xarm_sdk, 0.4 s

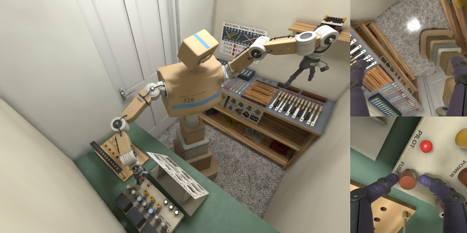R 351 -511 91, 0 0 -100, 85 -53 0, 31, tips 0 -24 146, 0 24 147. L 388 436 648, 0 0 -100, 0 -100 0, 126, tips 0 75 146, 0 -74 147. Base. Camera 880 -359 1227, -65 16 -74, 31 95 -7
right.set_servo_cartesian([350.5, -511.4, 90.9, 179.8, 0.2, 57.9])
right.set_gripper_position(211)
right.move_thumb(0.0, -24.3, 145.9)
right.move_index(0.0, 23.6, 146.6)
left.set_servo_cartesian([387.6, 435.8, 647.7, -179.9, -0.1, -0.1])
left.set_gripper_position(850)
left.move_thumb(0.0, 74.6, 146.0)
left.move_index(0.0, -74.1, 146.5)
base.move(0.0, 0.0, 0.0)

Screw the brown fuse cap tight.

right.set_servo_cartesian([349.5, -511.7, 90.8, 180.0, 0.0, 109.8])
right.set_gripper_position(213)
right.move_thumb(0.0, -24.0, 146.6)
right.move_index(0.0, 23.8, 146.5)
left.set_servo_cartesian([387.6, 436.0, 647.7, -179.9, -0.1, -0.1])
